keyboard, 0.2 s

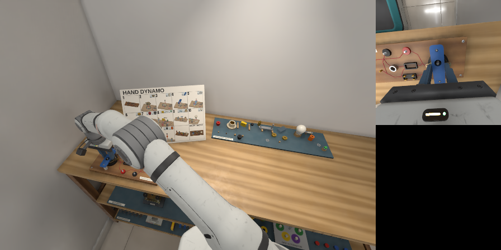R -375 668 464, 1 100 0, -98 1 22, 31. Base. Camera 730, 0 71 71, 100 0 0

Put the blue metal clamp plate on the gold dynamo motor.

> a1 f7 x31
